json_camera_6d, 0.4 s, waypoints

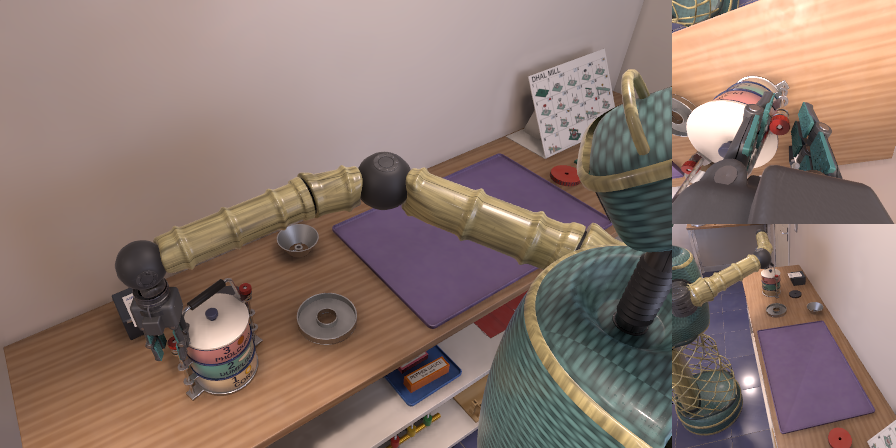R -336 248 1081, 3 76 65, -100 4 0, 36. Base. Camera 1087, -3 -76 -65
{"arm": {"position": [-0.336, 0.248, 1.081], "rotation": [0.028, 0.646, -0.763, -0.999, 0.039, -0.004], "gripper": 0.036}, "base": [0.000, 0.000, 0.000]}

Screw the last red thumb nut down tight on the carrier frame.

{"arm": {"position": [-0.333, 0.248, 1.082], "rotation": [0.177, 0.630, -0.756, -0.984, 0.136, -0.118], "gripper": 0.000}, "base": [0.000, 0.000, 0.000]}
